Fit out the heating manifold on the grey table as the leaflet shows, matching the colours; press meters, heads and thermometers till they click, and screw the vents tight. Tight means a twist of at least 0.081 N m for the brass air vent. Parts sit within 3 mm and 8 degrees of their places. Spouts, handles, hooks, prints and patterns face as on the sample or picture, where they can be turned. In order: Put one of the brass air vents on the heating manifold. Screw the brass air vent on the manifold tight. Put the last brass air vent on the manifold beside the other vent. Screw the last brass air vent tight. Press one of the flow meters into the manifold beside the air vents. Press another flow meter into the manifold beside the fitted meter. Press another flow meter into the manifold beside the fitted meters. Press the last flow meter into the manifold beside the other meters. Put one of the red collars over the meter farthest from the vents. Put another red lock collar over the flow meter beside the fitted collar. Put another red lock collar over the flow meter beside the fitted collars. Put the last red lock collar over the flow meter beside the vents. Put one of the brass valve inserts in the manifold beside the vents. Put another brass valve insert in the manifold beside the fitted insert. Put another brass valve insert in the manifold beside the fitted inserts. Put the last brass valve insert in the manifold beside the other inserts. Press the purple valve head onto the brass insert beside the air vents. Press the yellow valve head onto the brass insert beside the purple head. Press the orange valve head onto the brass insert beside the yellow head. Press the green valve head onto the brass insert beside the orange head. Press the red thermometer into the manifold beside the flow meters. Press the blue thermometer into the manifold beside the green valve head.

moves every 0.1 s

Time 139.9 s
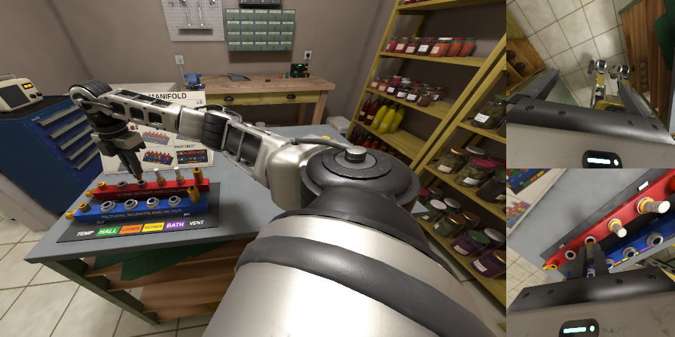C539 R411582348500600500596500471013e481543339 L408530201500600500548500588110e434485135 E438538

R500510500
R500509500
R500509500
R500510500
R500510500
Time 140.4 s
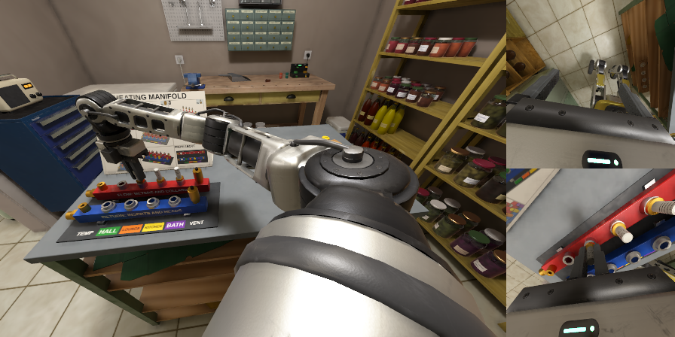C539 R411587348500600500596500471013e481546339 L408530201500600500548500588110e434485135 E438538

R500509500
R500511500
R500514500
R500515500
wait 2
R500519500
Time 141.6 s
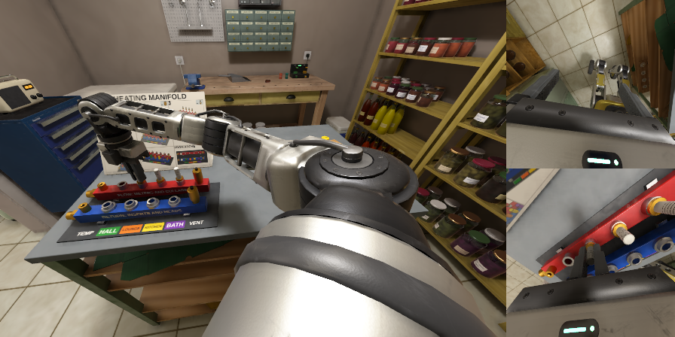C539 R411588349500600500596501471013e481546339 L408530202500600500548500588110e433486135 E438538

R500503499
R500498499
R500496499
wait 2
R500498499
R500500499500499500512
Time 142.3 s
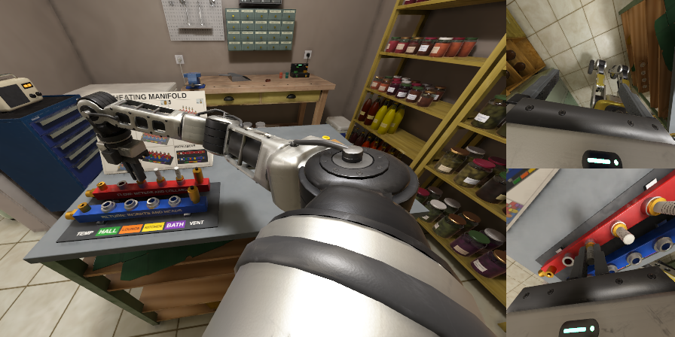C539 R411588348500600500596500471013e482546339 L408530201500600500548500588110e434485135 E438538

hold
hold
hold
R500500501
R500493501
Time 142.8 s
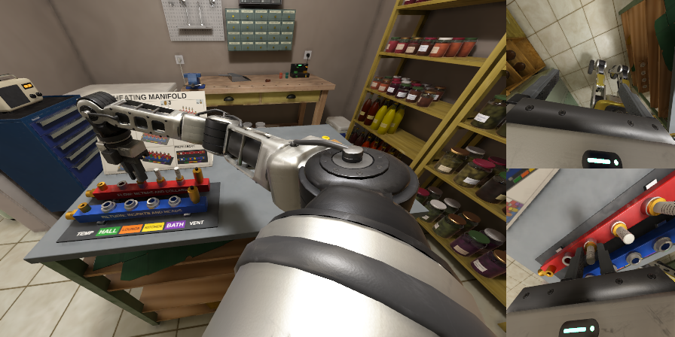C539 R411588348500600500596500472025e481546339 L408530202500600500548500588110e434485135 E438538

R500484500
R501474500
R504469501500500500503
R515474506501497500500e511486510
R528484512501494499500e527485518
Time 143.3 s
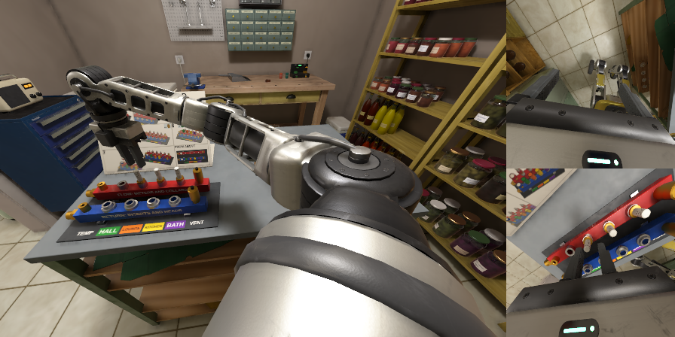C539 R414575349500600501596500474028e483540341 L408530202500600500548500588110e434485135 E438538

R540495517501493499500e539491522
R546502519502491500500e547498522
R549505520502490499500
R549505521502490499500
R549505521502490500500
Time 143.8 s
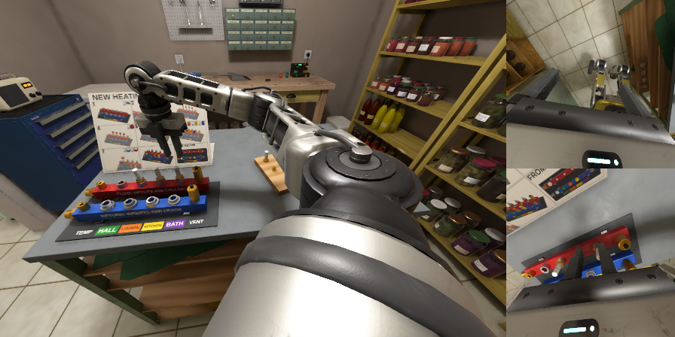C539 R441574361500600505600500492028e508537351 L408529202500600500548500588110e434485135 E438538

R549506520502491500500
R549505520502491499500
R549505521502490499500
R549505521502490500500
R548505520502490500500
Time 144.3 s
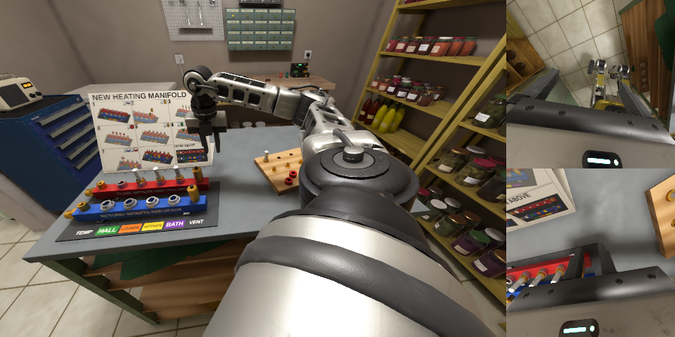C539 R468577371499600509599500510028e535536351 L408529201500600500548500588110e434485135 E438538

R548505520502490500500
R549505520503490500500
R549505521503491500500e543484483
R548506520502491501500
R546506519502491501500
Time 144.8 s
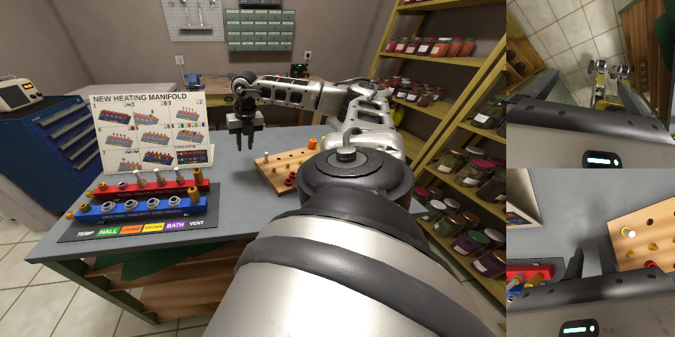C539 R495582382496599513596500528028e559530343 L408530202500600500548500588110e434485135 E438538

R544506518502491500500
R538506516502492500500
R532507514502493500500
R521508509501496500500
R511508504500498500500
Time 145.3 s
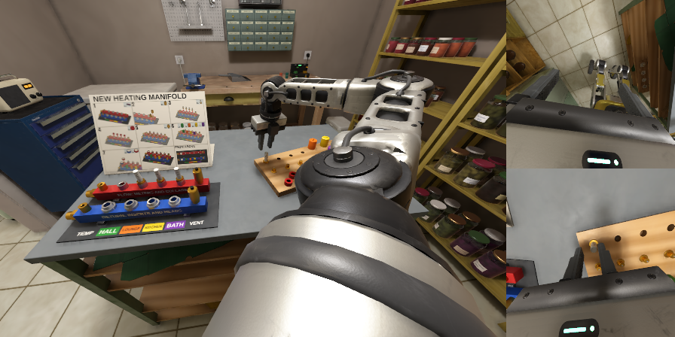C539 R511585389494599515592500539028e570526335 L408530201500600500548500588110e434486135 E438538

R503505502
hold
hold
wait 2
R500507500
R500514500
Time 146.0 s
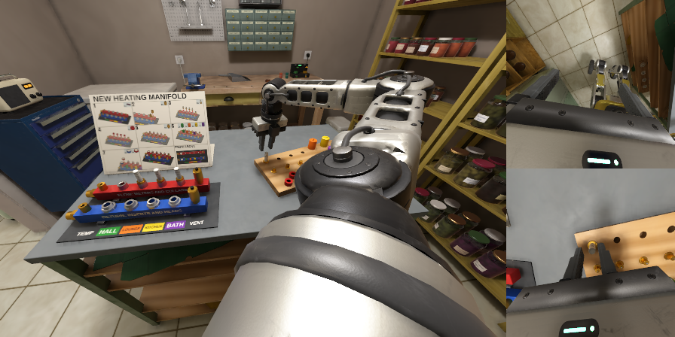C539 R512587389494599515592500540028e570525335 L408530202500600500548500588110e434485135 E438538

R500521500
R500524500
R500520500
R500513500
R500506500
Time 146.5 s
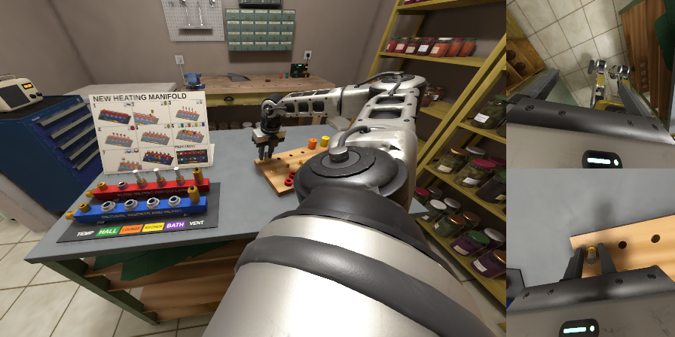C539 R512597389494599515592500540028e569526336 L408530201500600500548500588110e434485135 E438538

hold
hold
R500500500500500500481
hold
hold
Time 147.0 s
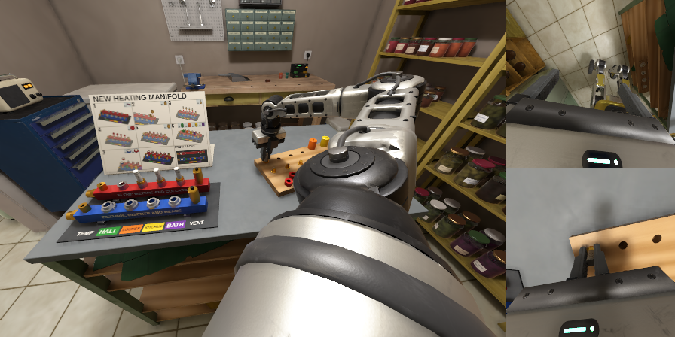C539 R512598389494599515592500540013e569526336 L408530202500600500548500588110e434485135 E438538

hold
R500499500
R500492500500500500495
R500483500
R500472500
R498465499
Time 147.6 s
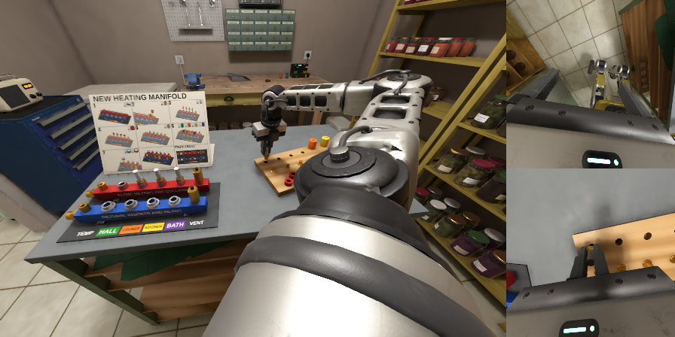C539 R512591389494599515592500540012e570525335 L408530201500600500548500588110e434485135 E438538

R488467495
R476475491
R463484487500500500500
R455490484
R451493483
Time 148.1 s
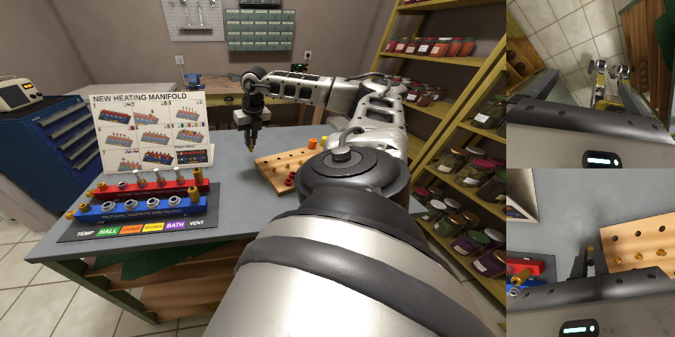C539 R494578383494599515592500540012e563528340 L408530202500600500548500588110e434485135 E438538

R449495482
R449495481
R450495481
R450495482
R449495482e454511511
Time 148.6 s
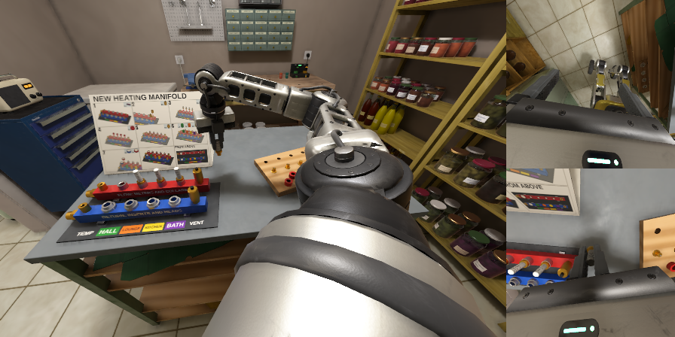C539 R466575373494599515592500540012e541536350 L408530201500600500548500588110e434485135 E438538

R449494482e452505508
R449494481e452506504
R450495481e450504501
R450496481e451501497
R450494482e449500493
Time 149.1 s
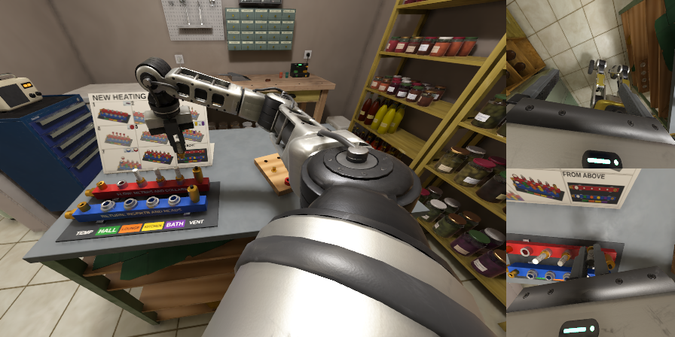C539 R439572363494599515592500539012e514539352 L408530202500600500548500588110e434486135 E438538

R449494481
R449495482
R450495482
R451496482
R453498483
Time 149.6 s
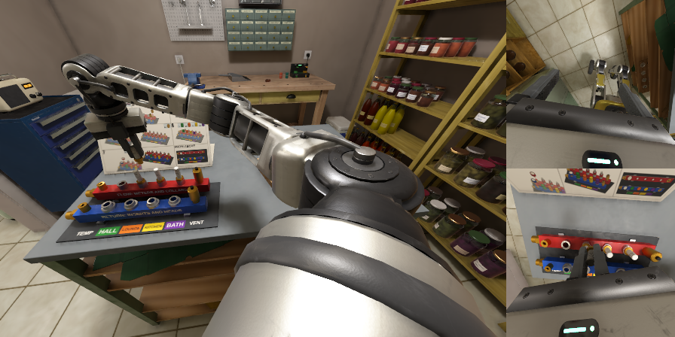C539 R411569354494599515592500539012e486536343 L408530201500600500548500588110e434485135 E438538

R457505484
R462514486
R473524491
R485529496
R494525499
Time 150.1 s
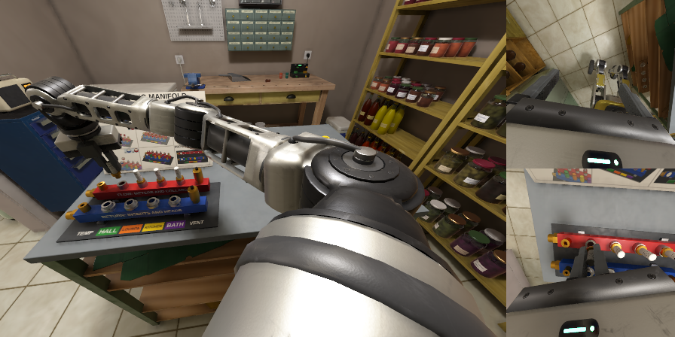C539 R396580348494599515592500540012e470536331 L408530201500600500548500588110e434485135 E438538

R498517500
R500508500
hold
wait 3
R499501500
R499503501
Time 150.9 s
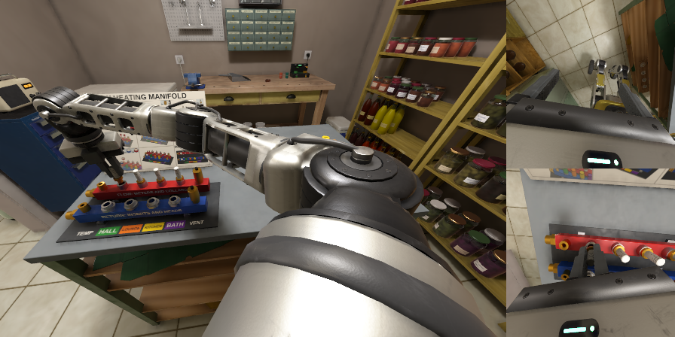C539 R396583348493599515592500540012e470539331 L408530202500600500548500588110e434485135 E438538

R499507501
R499510500
R500512500
R500512500
R500511500
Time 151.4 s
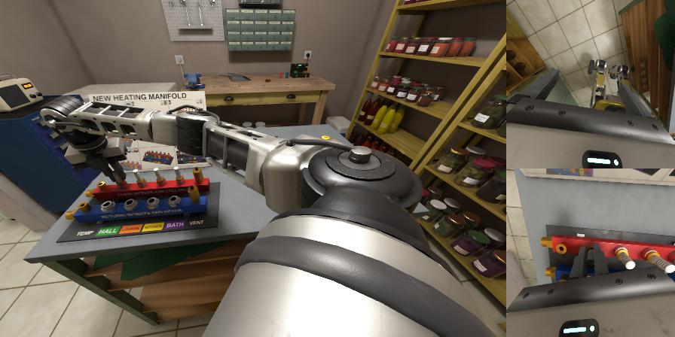C539 R396588349494599516592500540012e470541330 L408530202500600500548500588110e434485135 E438538

R500513500
R500514500
hold
hold
R500518501
R500521501
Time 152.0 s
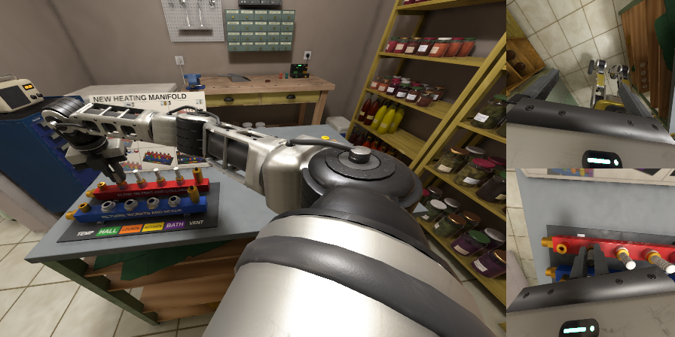C539 R395588349492598516592501540012e470541331 L408530202500600500548500588110e433486135 E438538

R500522501
R500521501
R500516501
R500510500
R501504500
R501499499
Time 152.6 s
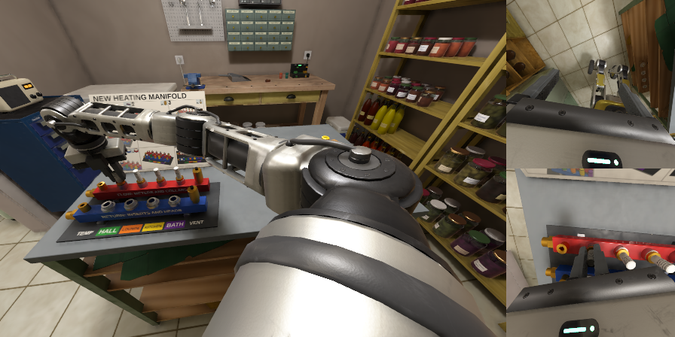C539 R395587349493598516592500540012e470541331 L408530202500600500548500588110e433485135 E438538

R501498499
hold
hold
hold
R500495499
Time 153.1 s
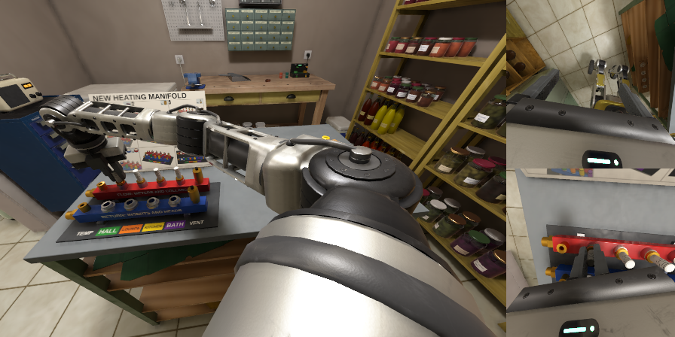C539 R396587348493599516592500540012e471541331 L408530201500600500548500588110e434485135 E438538

R500491500
R500490500
R500493500
hold
R500499500
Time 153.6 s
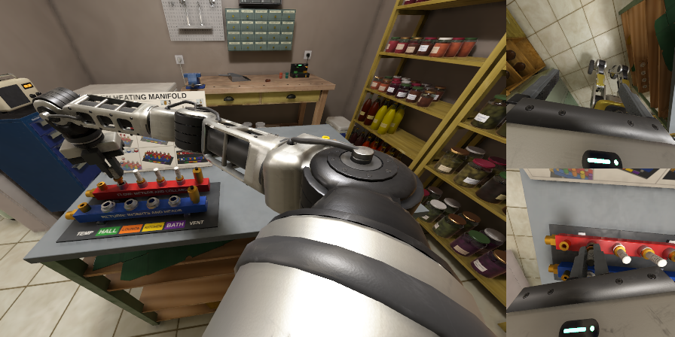C539 R396583348493599515592500540012e470539331 L408530202500600500548500588110e434485135 E438538

hold
hold
R500505500
R500510500
R500512501
R500512500
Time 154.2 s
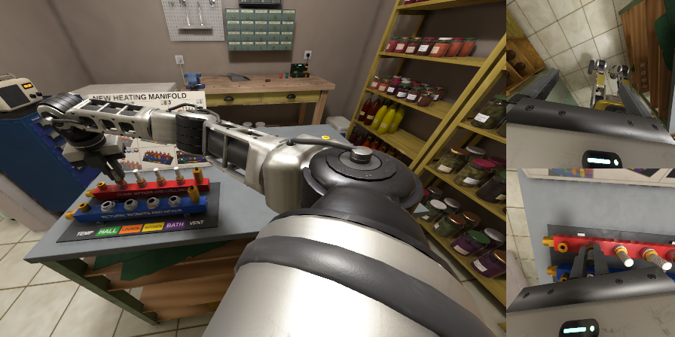C539 R396587349493599516592500540012e470540331 L408530201500600500548500588110e434485135 E438538

R500512500
R500512500
R500513500
hold
hold
R500517501
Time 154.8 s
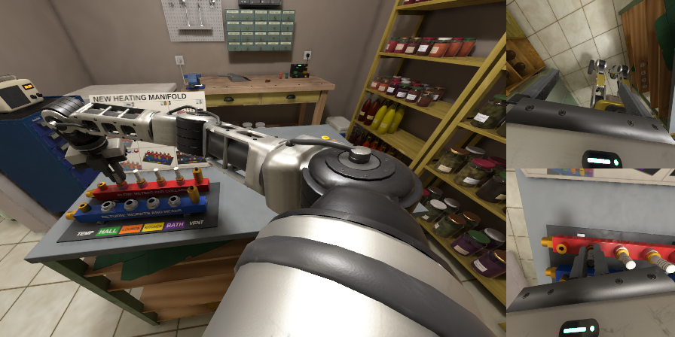C539 R395588349493598516592500540012e470541331 L408530202500600500548500588110e433486135 E438538

R500521501
R500522501
R500521501
R500516501
R500510500
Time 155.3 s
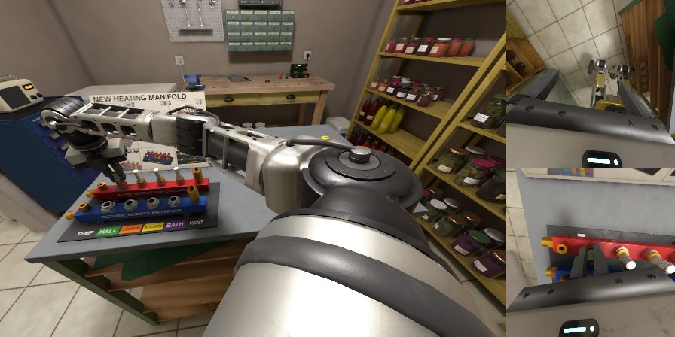C539 R395588349493598516592500540012e470541331 L408530202500600500548500588110e433485135 E438538

R501505500
R501500499
R501499499
hold
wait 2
R500500499500500500512
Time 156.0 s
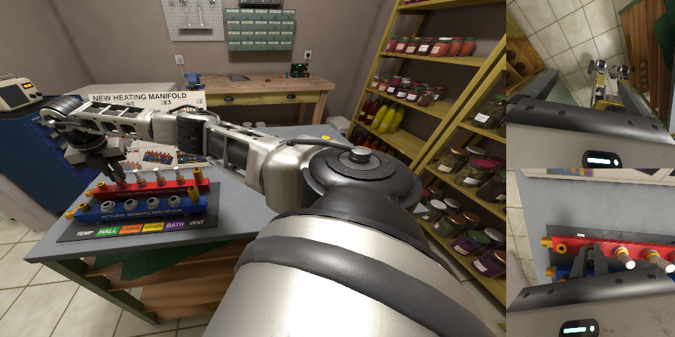C539 R396587348493599516592500540012e471541331 L408530201500600500548500588110e434485135 E438538

hold
hold
hold
R500499500
R500492500
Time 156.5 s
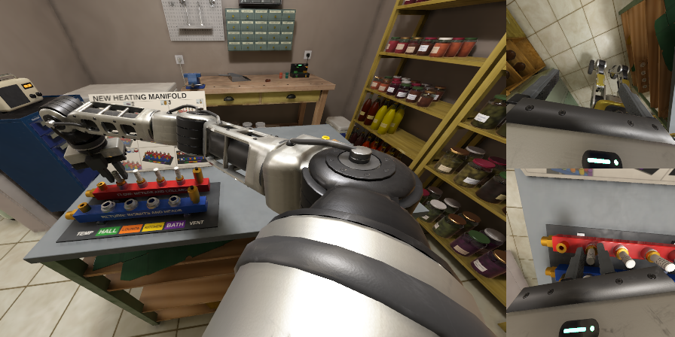C539 R396587348493599516592500540024e471541331 L408530201500600500548500588110e434485135 E438538

R500483500
R500472500
R503466501500500500517
R515471501500501500500
R530482502500502500500
